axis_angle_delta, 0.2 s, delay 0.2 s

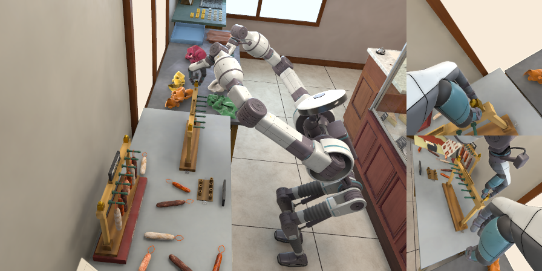R 657 -454 345, 0 0 -100, 70 72 0, 37, tips 22 29 153, 30 87 155, 6 86 154. L 827 -288 329, 0 -1 -100, -100 -3 0, 7, tips 21 -37 153, 24 -72 155, 8 -56 79. Base. Camera 758 1468 1332, 0 -78 -62, -100 -6 8

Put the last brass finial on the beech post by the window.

right position: 0.0 0.0 0.0; thumb: 0.0 0.0 0.0; index: 0.0 0.0 0.0; middle: 0.0 0.0 0.0
left position: 0.1 0.1 -1.3; rotation: 0.12 -0.21 0.97 2.1; gripper: 0.0; thumb: 0.4 -2.2 -0.7; index: 0.4 2.2 -0.8; middle: 0.0 0.0 0.0
base: 0.0 0.0 0.0
